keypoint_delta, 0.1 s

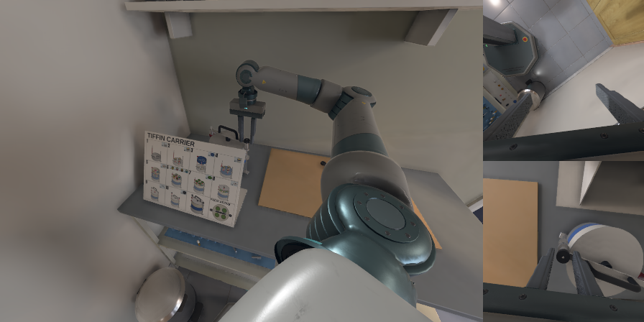R 24 394 587, 1 100 0, -94 0 35, 36. L -497 266 -369, 0 100 0, -71 0 -70, 128. Base. Head -45 41. Camera 1459, 0 66 75, 100 0 0

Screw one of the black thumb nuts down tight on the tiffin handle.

R500500500500500501500500500 L500500500500500500500500500 B500500500
